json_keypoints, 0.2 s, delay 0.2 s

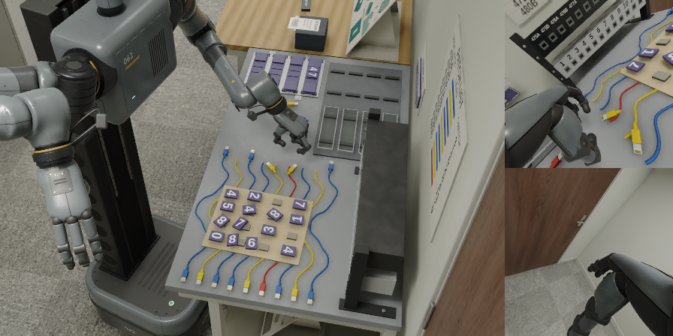R 359 -518 482, 0 0 -100, 71 -71 0, 96, tips 17 -13 122, 29 106 123, 6 107 125, -18 107 121. L 438 225 54, 0 -2 -100, -100 -7 0, 23, tips 17 -19 108, 26 -73 109, 6 -43 74, -13 -40 66. Base. Camera 902 -933 1296, -31 61 -73, 89 45 -1
{"right": {"points": [359.6, -517.6, 602.3, 318.0, -477.1, 482.3, 400.0, -559.2, 482.3], "thumb": [16.9, -12.7, 121.9], "index": [29.1, 106.0, 123.5], "middle": [5.6, 107.0, 124.6], "ring": [-18.0, 106.8, 121.1]}, "left": {"points": [437.9, 227.4, 173.6, 416.2, 223.2, 53.7, 459.1, 226.1, 53.6], "thumb": [16.6, -18.7, 108.1], "index": [26.4, -73.2, 109.2], "middle": [5.6, -43.3, 74.3], "ring": [-13.1, -39.8, 66.3]}, "base": [0.0, 0.0, 0.000]}

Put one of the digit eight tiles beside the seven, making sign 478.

{"right": {"points": [359.5, -518.0, 602.1, 318.0, -477.4, 482.1, 400.0, -559.5, 482.1]}, "left": {"points": [465.4, 112.6, 173.7, 443.8, 112.0, 53.6, 487.3, 110.3, 53.7], "thumb": [16.7, -19.0, 108.1], "index": [26.0, -72.8, 109.1], "middle": [5.6, -43.7, 73.9], "ring": [-13.3, -40.2, 65.6]}, "base": [0.0, 0.1, 0.000]}
